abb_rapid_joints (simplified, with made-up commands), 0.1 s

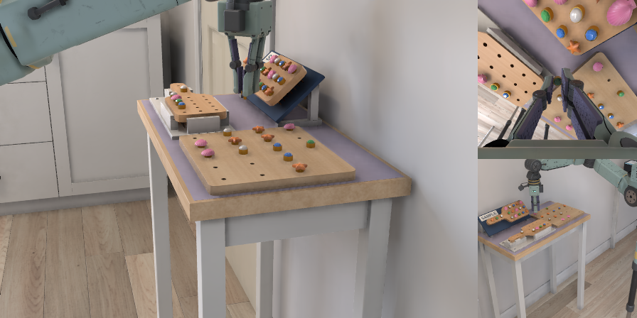R joints 11 110 -90 90 -70 90 32, 666 315 77, 0 0 -100, 73 -68 0, 12. Torso joints 544. Camera 412 -730 317, 21 92 -34, 97 -23 0
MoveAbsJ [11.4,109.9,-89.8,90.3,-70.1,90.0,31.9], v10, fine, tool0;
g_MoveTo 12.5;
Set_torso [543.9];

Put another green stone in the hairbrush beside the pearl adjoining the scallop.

MoveAbsJ [5.4,109.0,-89.2,89.7,-71.0,90.9,37.0], v300, fine, tool0;
g_MoveTo 0.0;
